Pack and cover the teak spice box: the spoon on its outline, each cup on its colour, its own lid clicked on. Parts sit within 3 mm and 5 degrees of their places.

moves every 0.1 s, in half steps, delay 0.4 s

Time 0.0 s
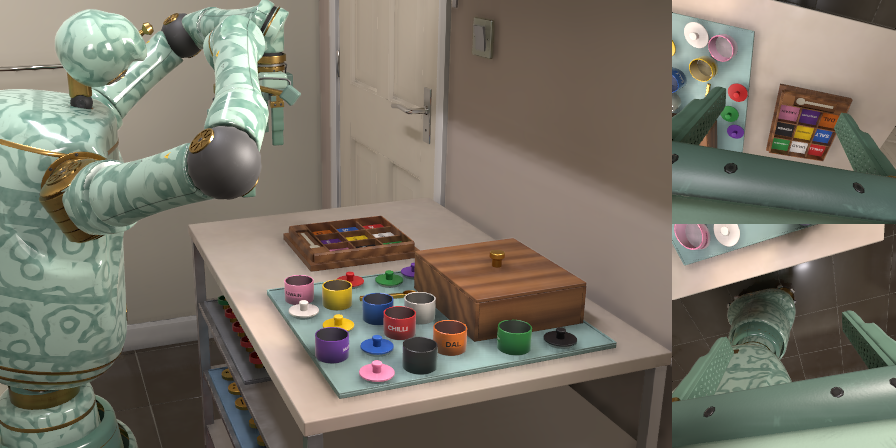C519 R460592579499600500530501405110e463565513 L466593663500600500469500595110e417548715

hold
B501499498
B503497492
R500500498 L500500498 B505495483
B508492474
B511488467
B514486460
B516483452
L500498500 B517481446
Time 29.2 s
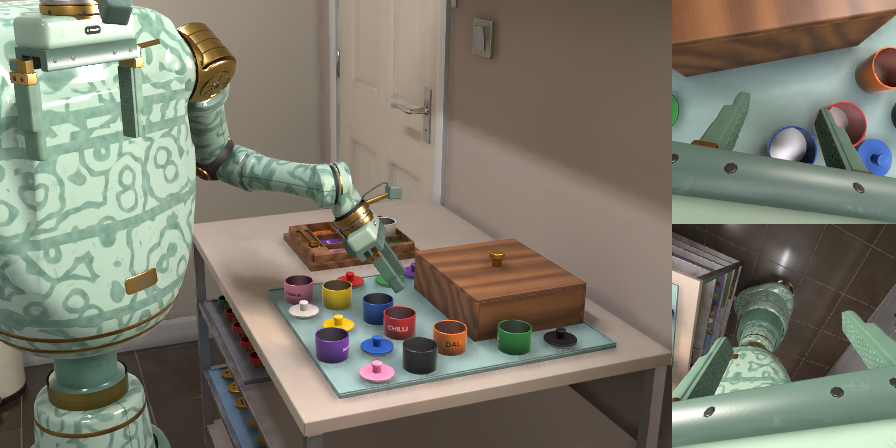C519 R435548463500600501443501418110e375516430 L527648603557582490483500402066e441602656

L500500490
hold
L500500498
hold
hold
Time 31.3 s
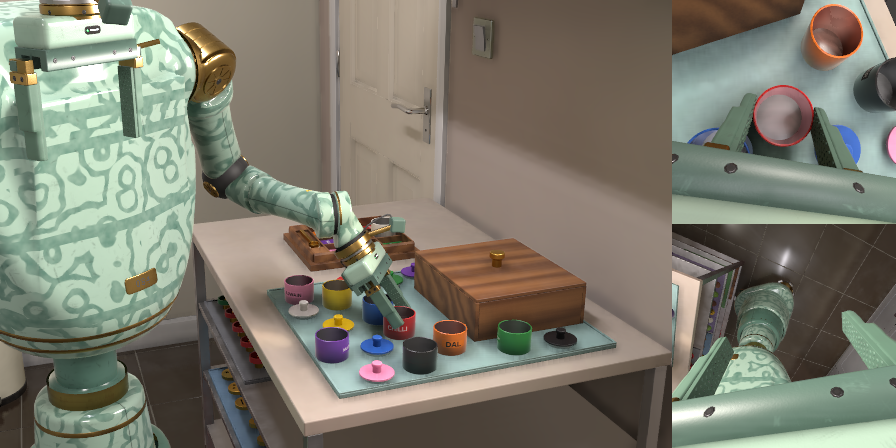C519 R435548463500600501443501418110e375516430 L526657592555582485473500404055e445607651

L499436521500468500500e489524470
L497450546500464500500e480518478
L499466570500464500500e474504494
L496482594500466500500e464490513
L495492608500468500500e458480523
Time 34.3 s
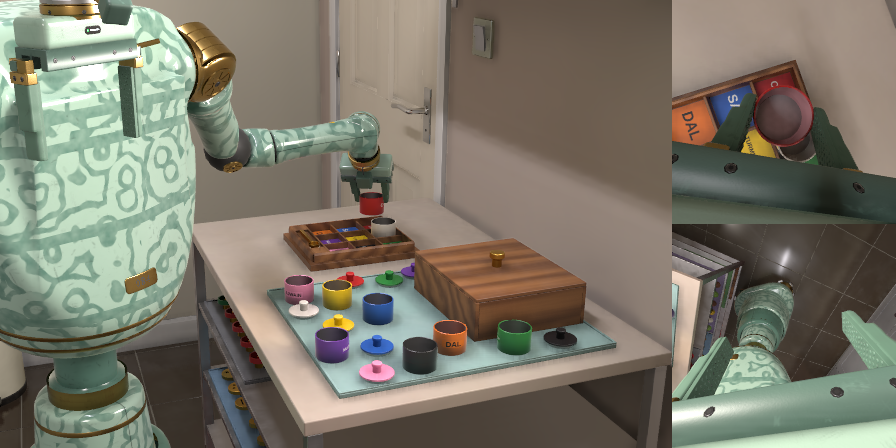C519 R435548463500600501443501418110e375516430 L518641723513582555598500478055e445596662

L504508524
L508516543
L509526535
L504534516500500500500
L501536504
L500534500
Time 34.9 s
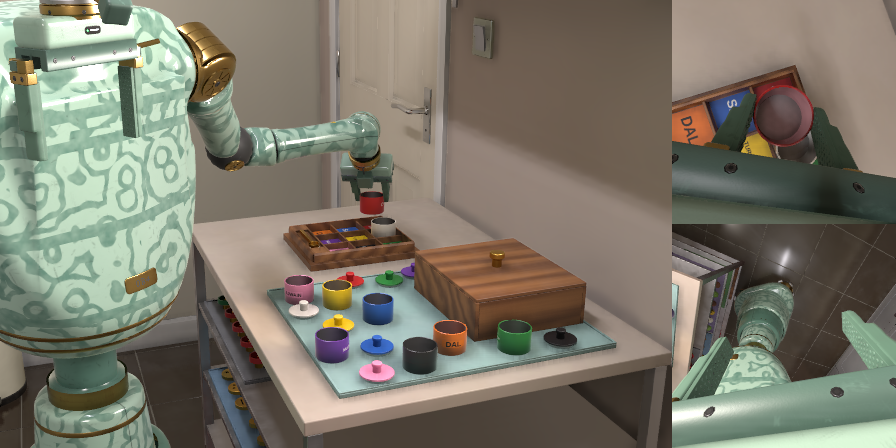C519 R435548463500600501443501418110e375516430 L519643728512582556598500478055e448594663

L500530500
L500526500
L498514500
hold
hold
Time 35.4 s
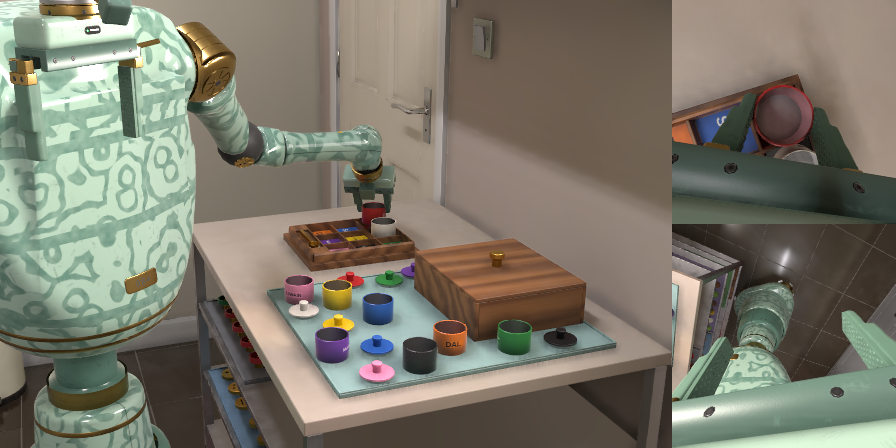C519 R435548463500600501443501418110e375516430 L520652730512582556598500478055e451595662

L500500500500498500511
hold
hold
hold
L500484498500502500500
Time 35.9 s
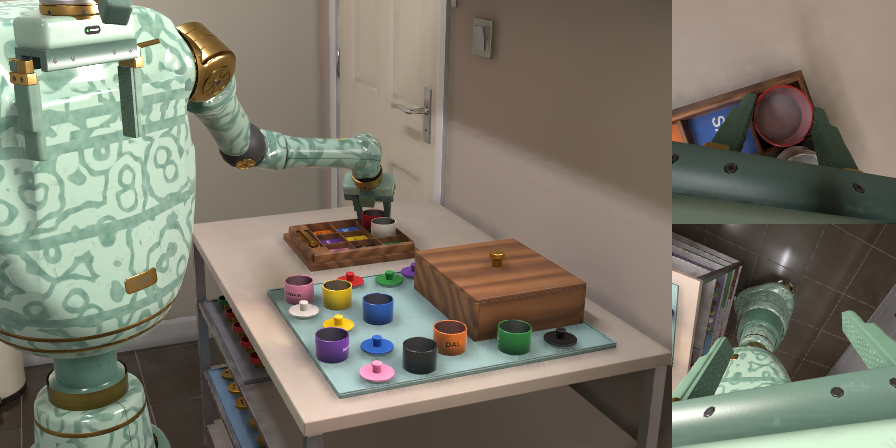C519 R435548463500600501443501418110e375516430 L519654730512582556598500479066e452595662

L499458496500504500500
L500452473500506500500
L498468431500510500500e457524484
L497486402500510500500e454538470
L498496391498510500500e461540466
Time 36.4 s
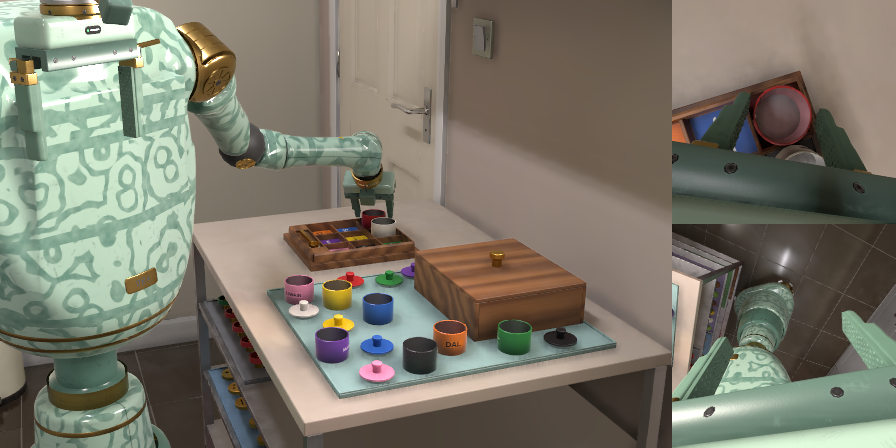C519 R435548463500600501443501418110e375516430 L519650729513582556597500478066e450594663

L498502389498508500500
L498504389500508500500
L498504389500510500500
L497504387498510500500
L500504389498510500500
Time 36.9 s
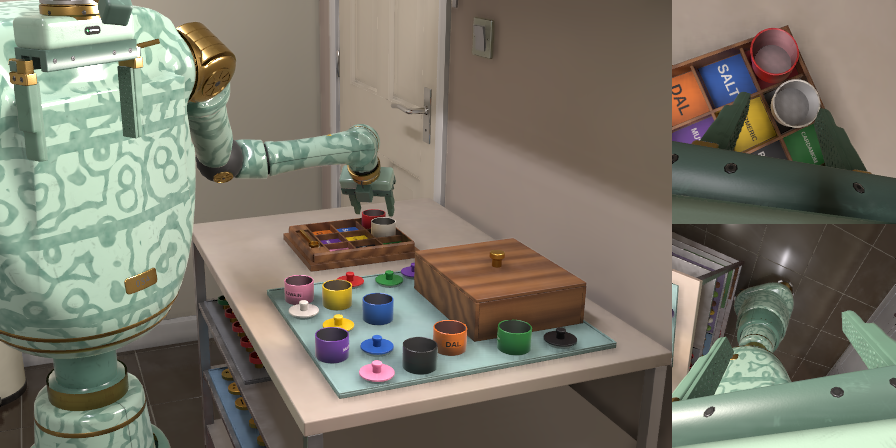C519 R435548463500600501443501418110e375516430 L519646702518582555595500469066e439603656

L499504387498512500500
L499504387498512500500e494532450
L497504387500510502500
L499504387500510500500
L500502389498510500500
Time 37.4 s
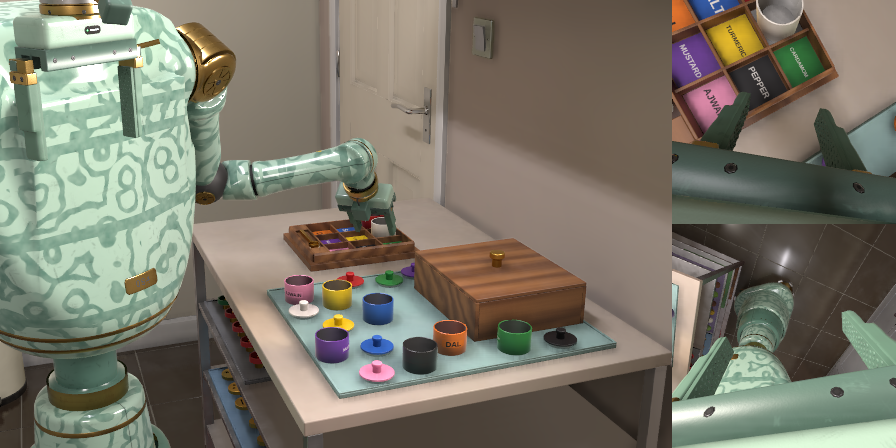C519 R435548463500600501443501418110e375516430 L518646675523582553592500460066e434610646

L498502389498510500500
L498502389500510500500
L498502389500510500500
L498502389498510500500
L499504395498510500500
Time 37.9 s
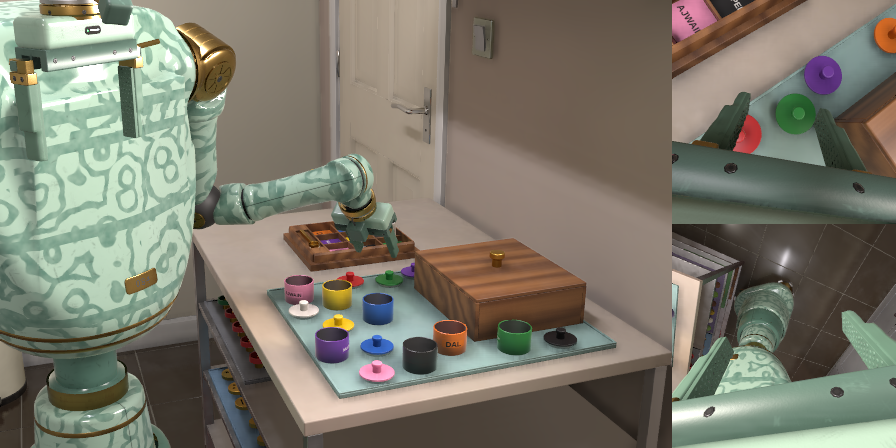C519 R435548463500600501443501418110e375516430 L518647645528582550588500452066e433618631

L500502405500510500500
L498502424500508500500
L498500451
L500500473498502500500
L501500485
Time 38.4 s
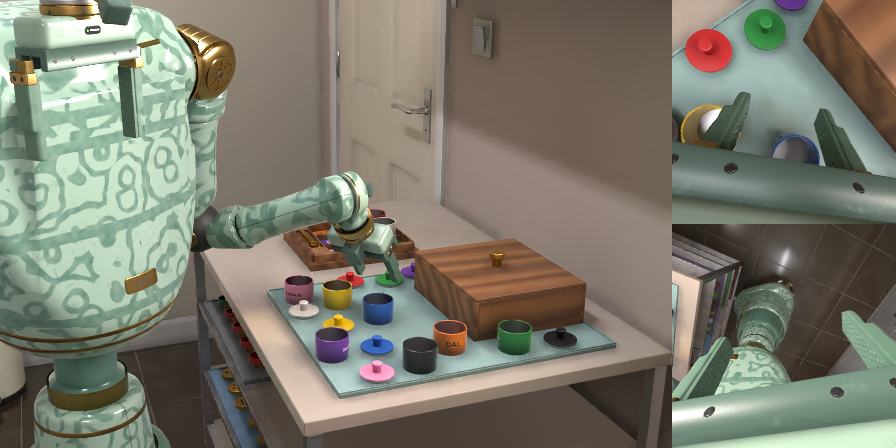C519 R435548463500600501443501418110e375516430 L517648616532582547583500444066e435623616

L499502494500502500500
hold
hold
hold
L500518500500500500503
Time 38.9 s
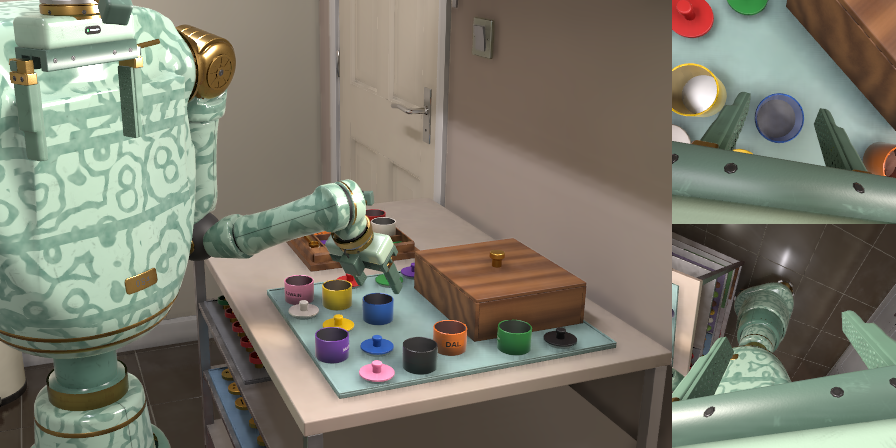C519 R435548463500600501443501418110e375516430 L517648608534582546581500442066e436624611

L500538500
L500538500
L500530500
L500516500
hold
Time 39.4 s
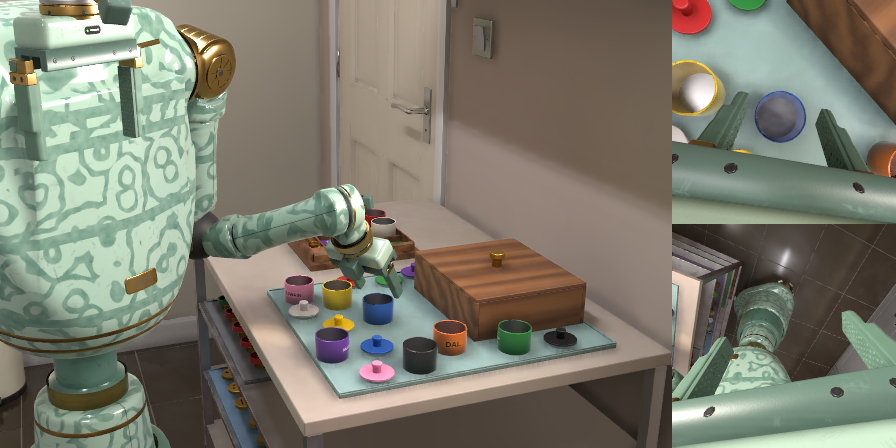C519 R435549463500600501443501418110e375516430 L517652609534582546581500441069e435623614

hold
L498500500500500500480
hold
hold
hold
L500494500
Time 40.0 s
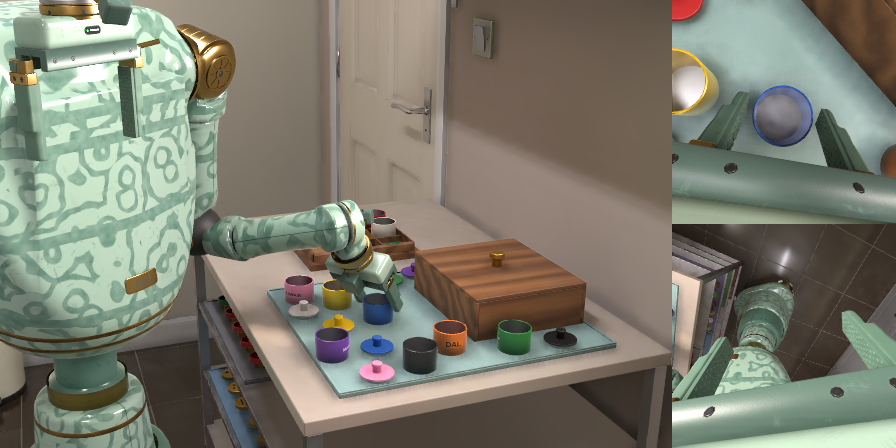C519 R435548463500600501443501418110e375516430 L517656608534582546581500441067e435623616

L500470500
L499446504
L495440530500502500500
L492446560
L488464587500504500500
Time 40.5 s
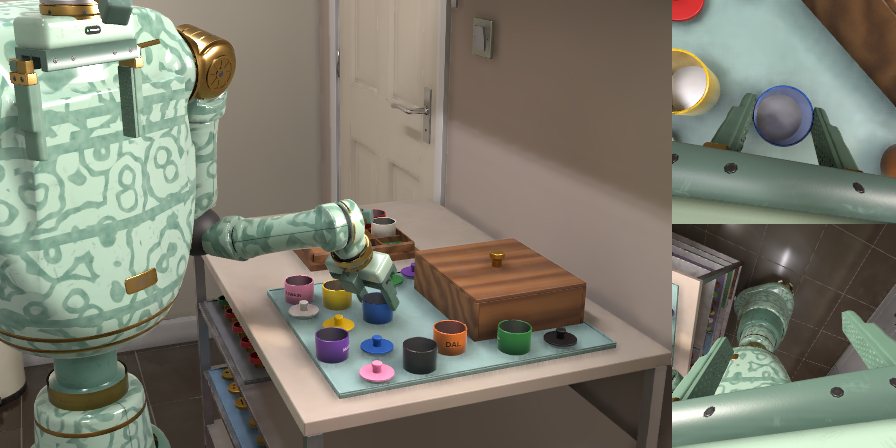C519 R435548463500600501443501418110e375516430 L517652609534582546581500441055e435623614

L485482600
L482492605
L482496603502502500500
L484498603
L484496603500502500500
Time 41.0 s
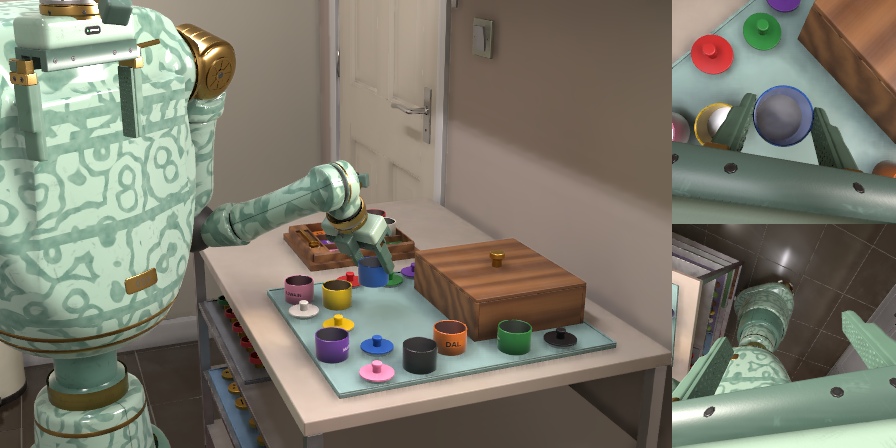C519 R435548463500600501443501418110e375516430 L515642626535582545579500439055e431621623

L482496605500502500500
L482496605
L484496603502502500500
L484498603502504500500
L482498605
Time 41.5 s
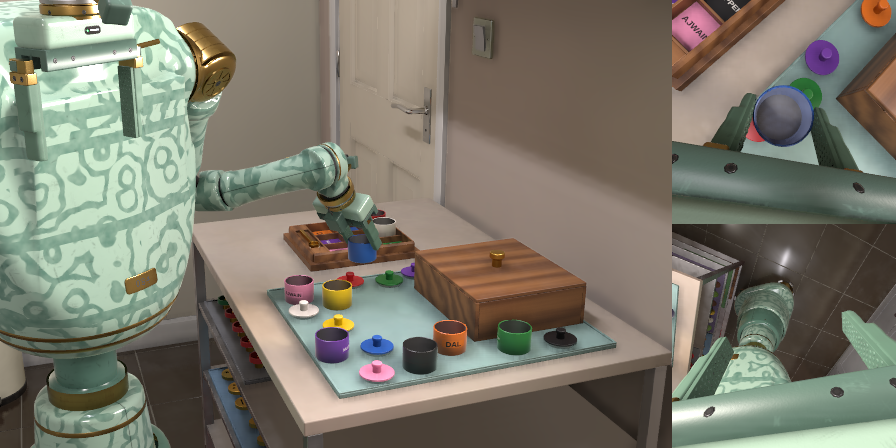C519 R435548463500600501443501418110e375516430 L510642654535582544578500438055e421609644

L482496603500502498500
L482496603500502498500e483464523
L484496603502502500500e491488506
L484498603502502500500e498490507
L482498603502502500500e506494507
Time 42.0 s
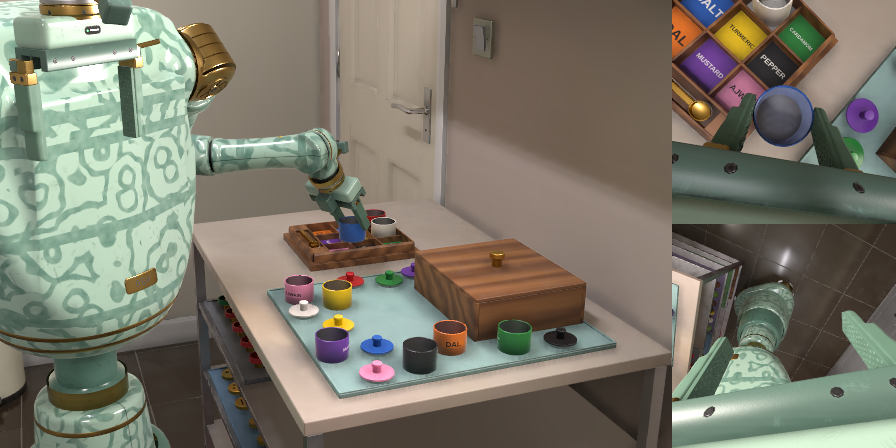C519 R435548463500600501443501418110e375516430 L506641682537582543577500436055e413594657

L482498595500502500500e509500504
L485498582500502500500e513496509
L489500558
L494500534
L496500517
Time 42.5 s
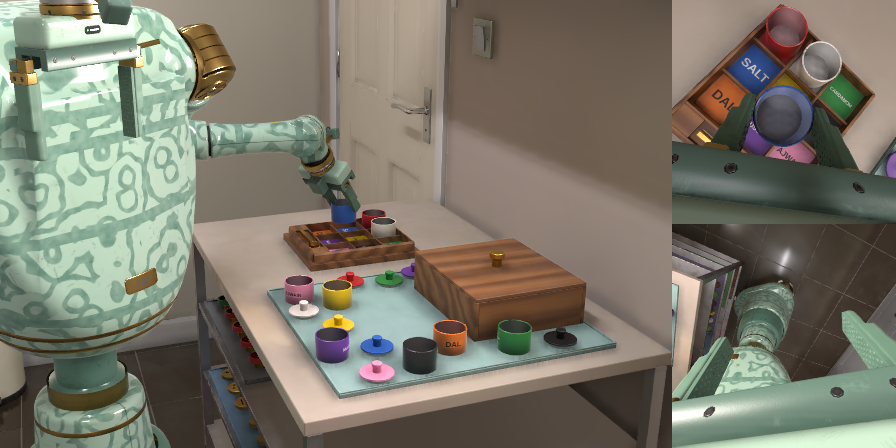C519 R435548463500600501443501418110e375516430 L502640710538582542575499434055e414591660

L498500509
L499500504500502500500
hold
hold
hold
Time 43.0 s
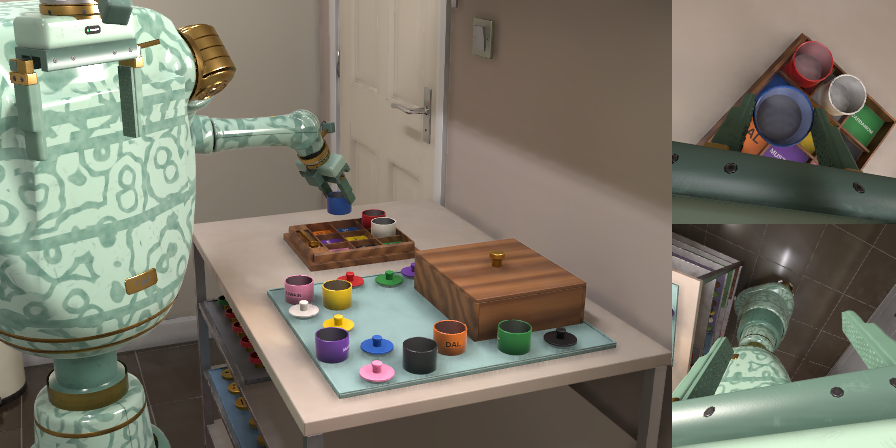C519 R435548463500600501443501418110e375516430 L500640719538582543575500434055e415589662

L516508515
L530518530
L527532524
L511544510
L502542501
L498536500e511522487
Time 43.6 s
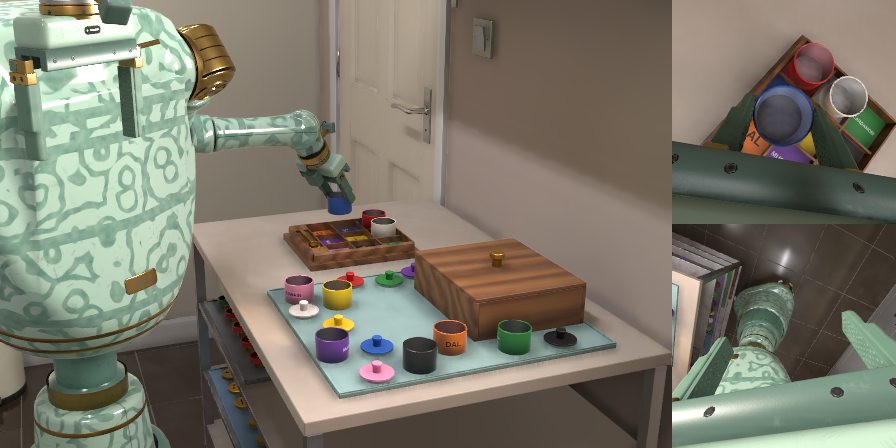C519 R435548463500600501443501418110e375516430 L502642722538582542574500433055e420589664

L500532500e509520487
L500528498
L500516498
hold
hold
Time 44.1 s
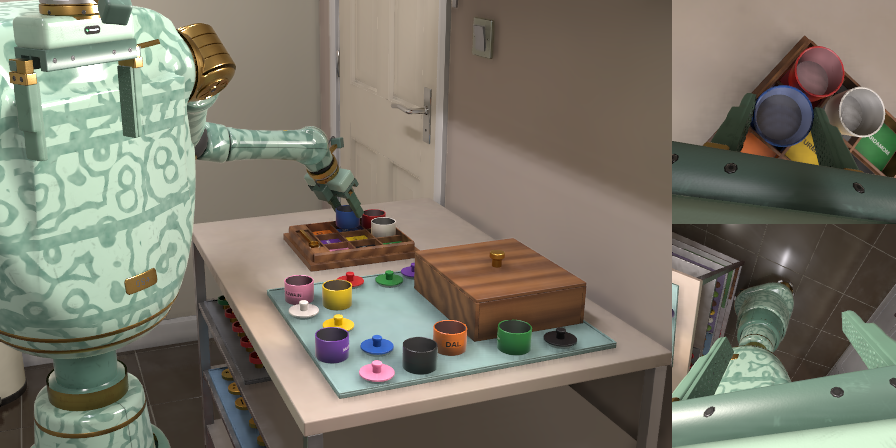C519 R435548463500600501443501418110e375516430 L505653724538582542574500433055e424593662

hold
L500500500500500500500
hold
hold
hold
L500500500500500500511
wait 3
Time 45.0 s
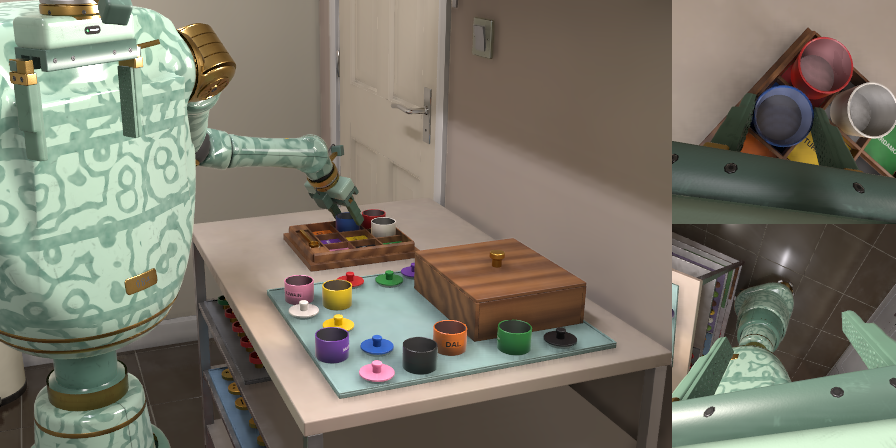C519 R435548463500600501443501418110e375516430 L505654724538582542574500433055e425594661

L500498500
L500478500500498500500
L501452496500496500500
L514450464500496500500
L532466428498496500500e497516486
L544480409498496500500
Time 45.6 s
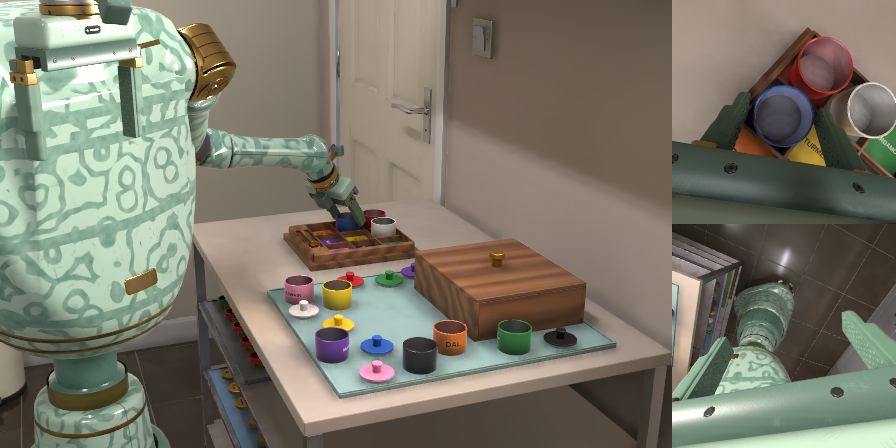C519 R435548463500600501443501418110e375516430 L505653724538582543574500433066e424593662

L548486402500496500500
L548490400500496500500e525534477
L546492402500496500500e533536475
L546490402498496500500e539534476
L546490402498496500500e547534472
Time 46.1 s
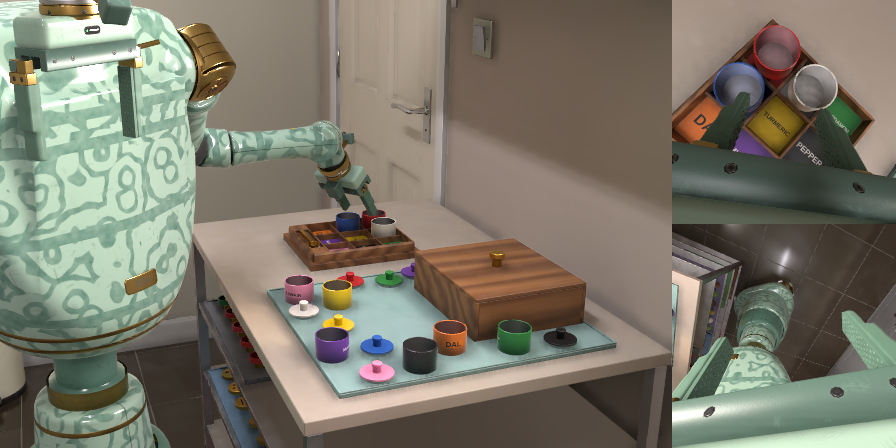C519 R435548463500600501443501418110e375516430 L515644703536582544577500436066e424596659

L546490402500494500500e552536469
L546490402e557536465
L546490402499496502500e562536458
L546490402499496502500e566534451
L547490404500496500500e567532445
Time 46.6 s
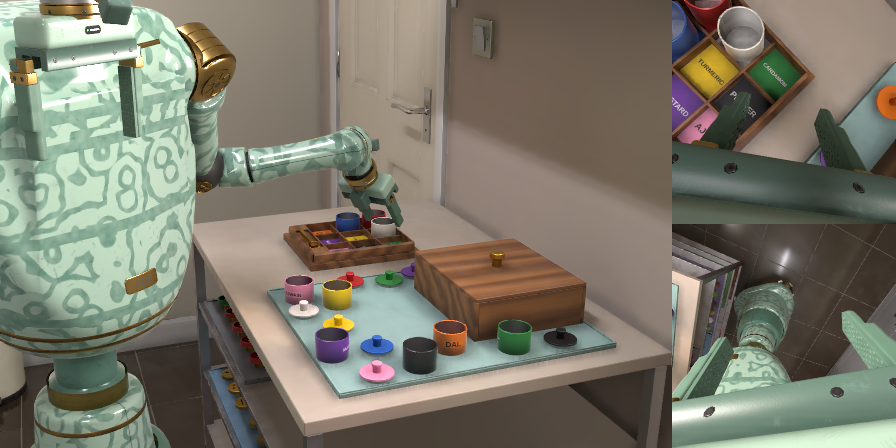C519 R435549463500600501443501418110e375516430 L527641676534582546580500440066e435606651

L546490402500496500500
L544488403498494500500
L546490402498494500500
L546492402500496500500
L545490405500496500500
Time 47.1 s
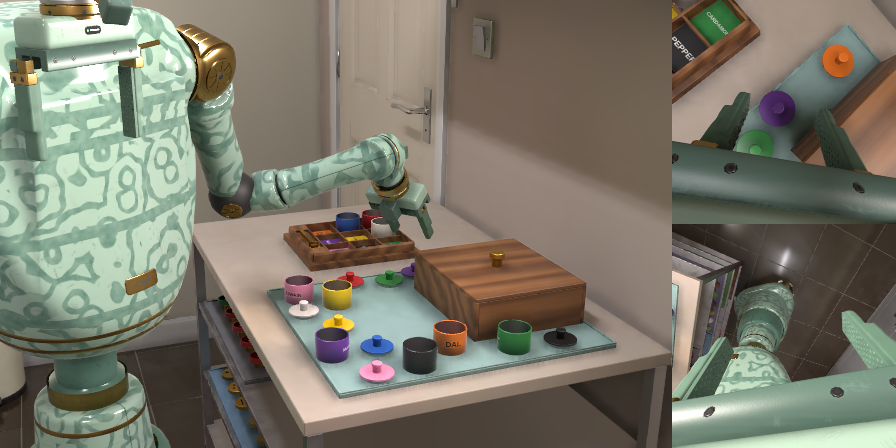C519 R435548463500600501443501418110e375516430 L540638650532582548583500444066e452615638

L544488403498496500500
L544488403500496500500
L544490403500496500500
L544490403500496500500
L546488402498496499500
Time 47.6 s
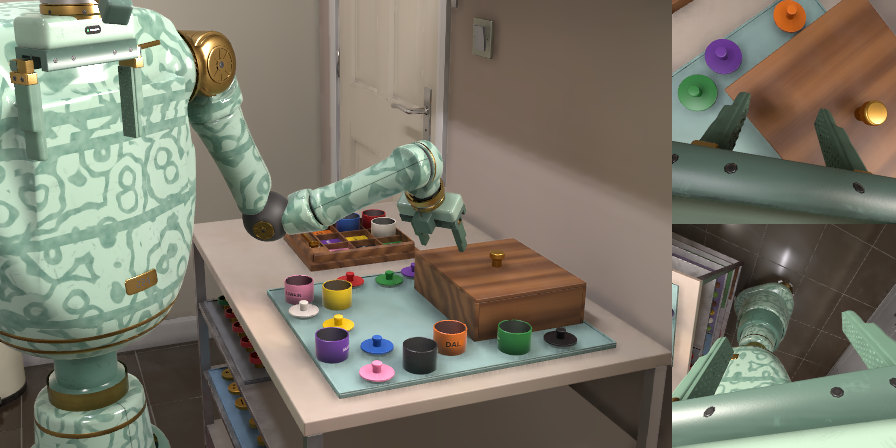C519 R435548463500600501443501418110e375516430 L551636626530582549585500448066e470618616

L544490403498496499500
L544496403500496500500
L544502403500496500500
L538522412498494500500
L532542428498494499500
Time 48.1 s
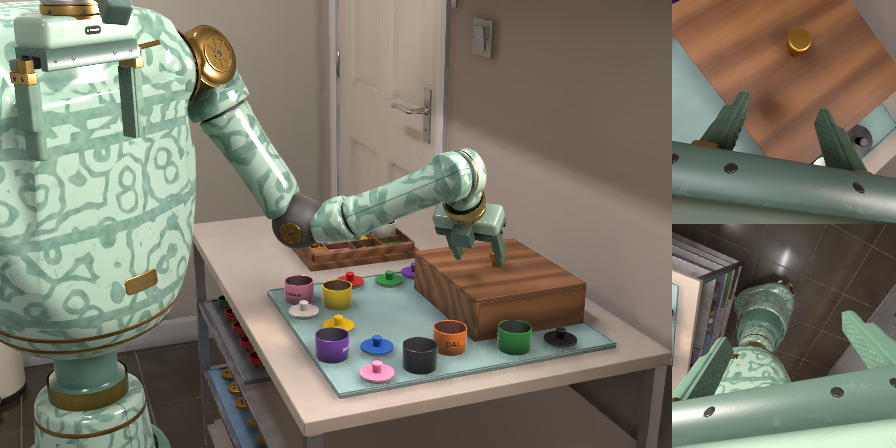C519 R435548463500600501443501418110e375516430 L564633597527582550588500452066e484612596

L520546456500496498500
L508540482
L501526496498500500500
L498510500
hold
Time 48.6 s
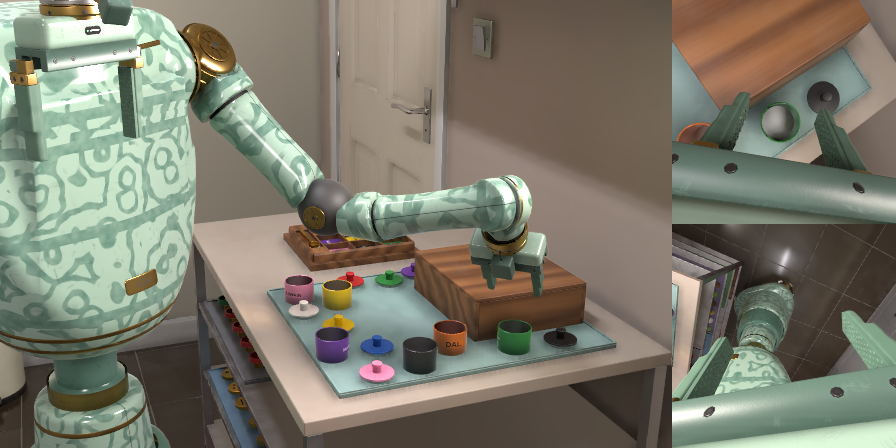C519 R435549463500600501443501418110e375516430 L573640579525582552590501456066e495601583

hold
L499524502
L499548504
L499552504
L499544502
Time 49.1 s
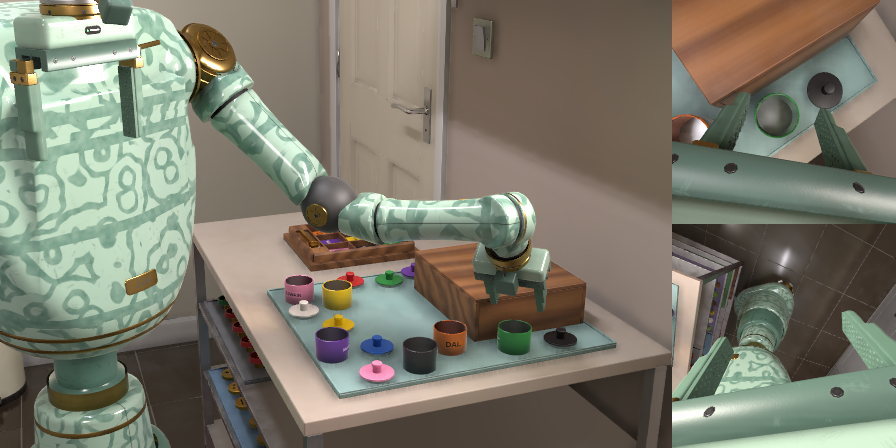C519 R435548463500600501443501418110e375516430 L573644579525582552590500456066e495601583

L500532500
L500520500
hold
hold
hold
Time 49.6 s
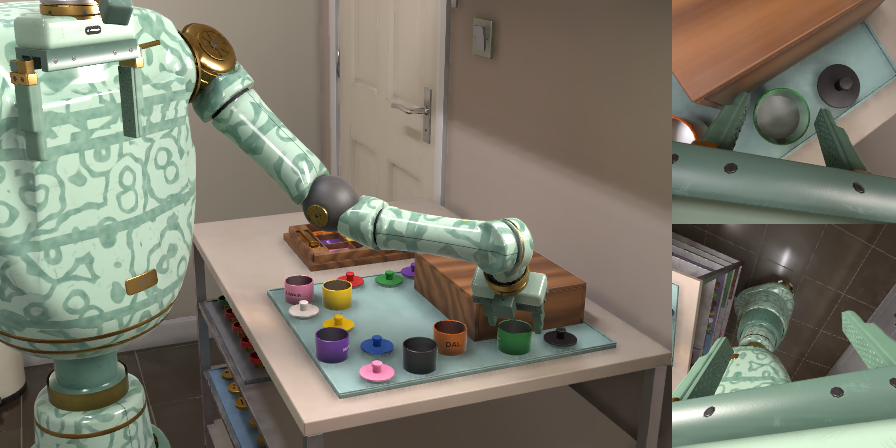C519 R435549463500600501443501418110e375516430 L573655579525582552590501456066e496601584

hold
L498500500500498498483
hold
hold
hold
L500496500
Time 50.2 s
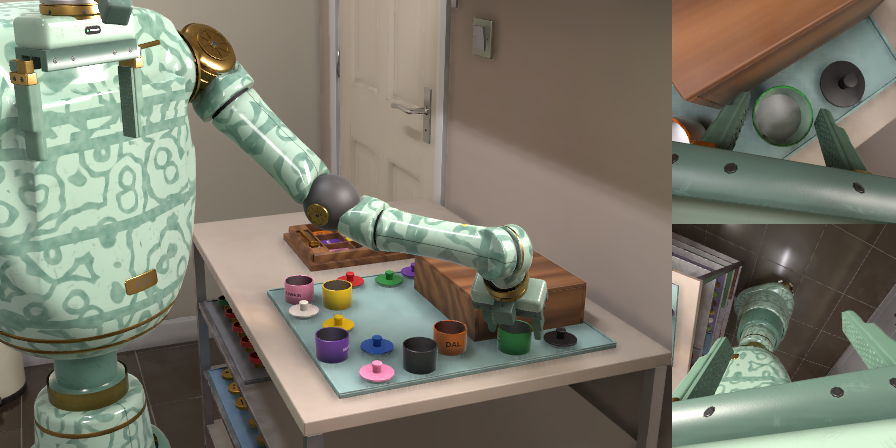C519 R435548463500600501443501418110e375516430 L573656579525582552590500456064e496601584

L500472500
L500440500
L499416502500498500500
L498402507500496502500
L491402523500494502500
L484412543502492500500
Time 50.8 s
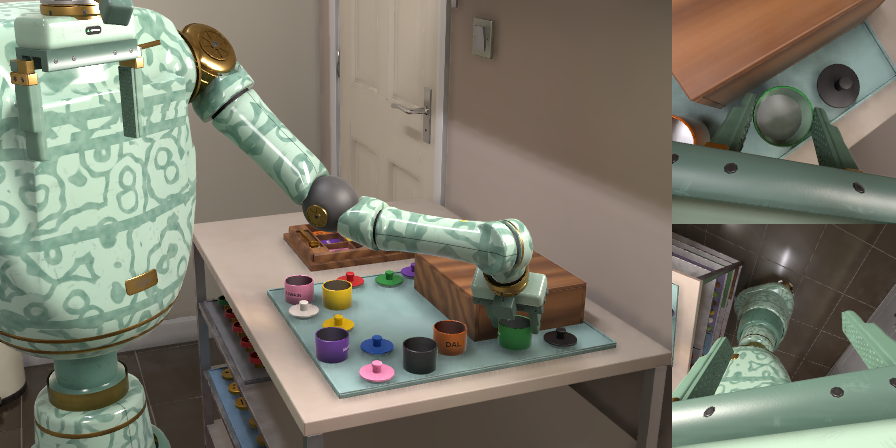C519 R435549463500600501443501418110e375516430 L573650579525582551590499457055e495602584

L472440571502492500500
L464468589502494500500
L461490600502494500500
L461502602502494501500
L461508602500494502500e470530561
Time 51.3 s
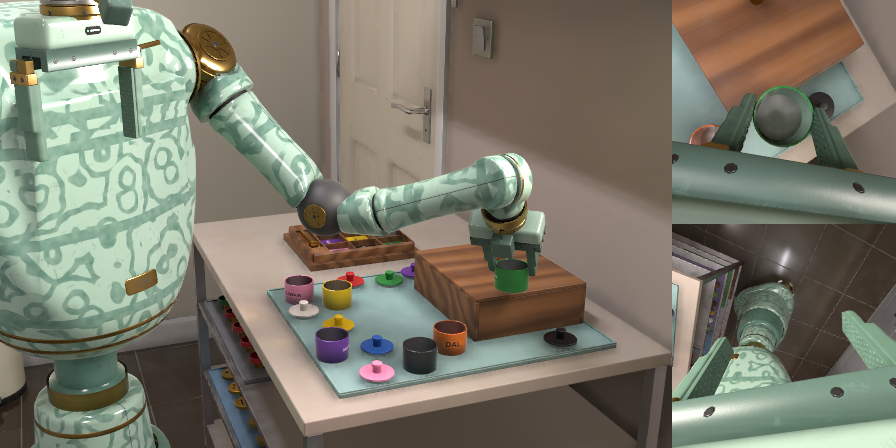C519 R435549463500600501443501418110e375516430 L569628588522582552592499461055e492604583

L459510601500494502500
L461510600502494500500
L461512600502494500500
L461510600
L460510598500496500500
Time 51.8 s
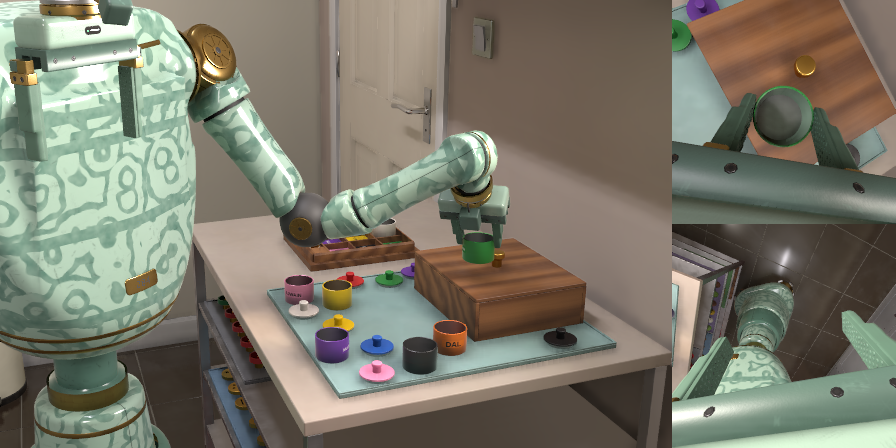C519 R435548463500600501443501418110e375516430 L558628617519582553594500466055e484613597

L458510599500494500500
L460510598500494500500
L460510598500494500500
L460510598
L460510598502496500500
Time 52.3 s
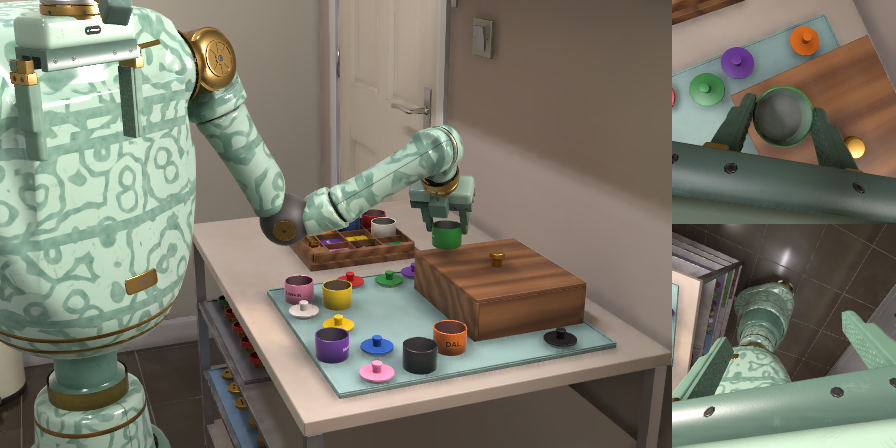C519 R435548463500600501443501418110e375516430 L548631641517582554595500470055e473617614

L460510598502494500500
L460512598500494500500e458482566
L460512596500496500500
L461518592500496500500
L466522582500496500500
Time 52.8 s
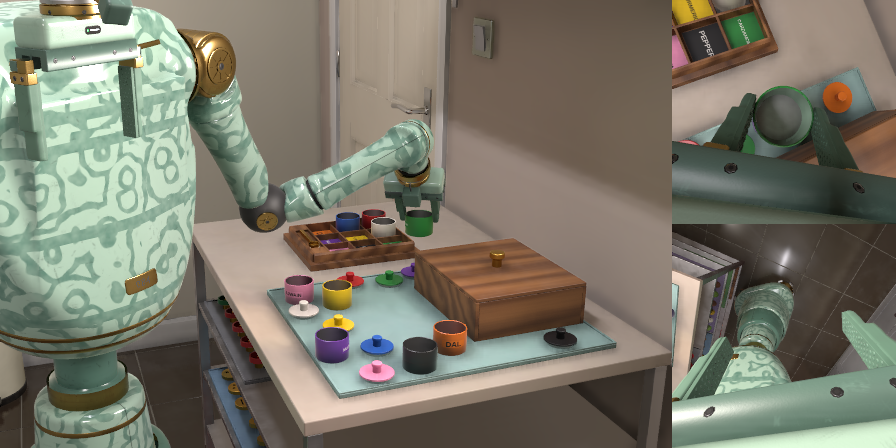C519 R435548463500600501443501418110e375516430 L536634671515582555597500475055e462616631

L477524557500496500500
L485524532502496500500
L493516514
hold
hold
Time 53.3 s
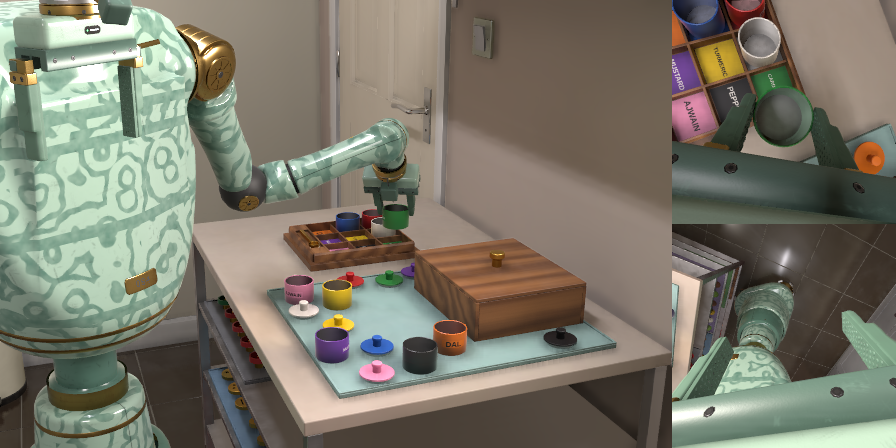C519 R435548463500600501443501418110e375516430 L528640691512582555598500478055e453611645

hold
hold
L506508525
L511516547
L509524539
L504532517500500500500
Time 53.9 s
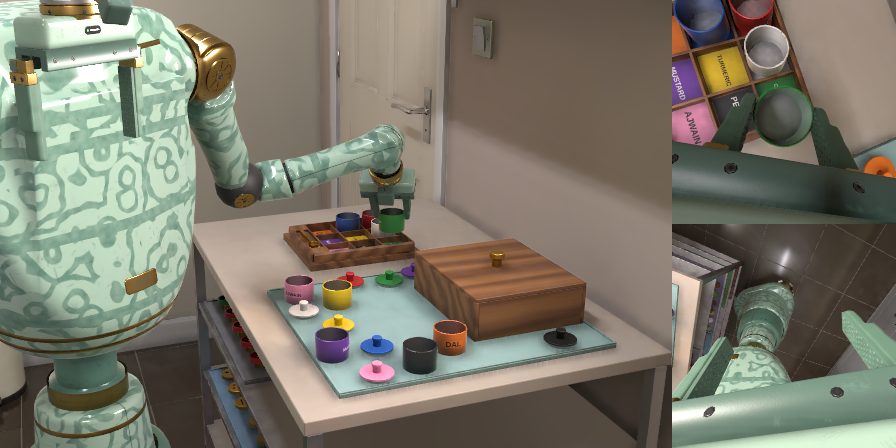C519 R435548463500600501443501418110e375516430 L528642693512582556598500479055e451610646

L501534504
L500532500
L498530500
L498526500
L498516499
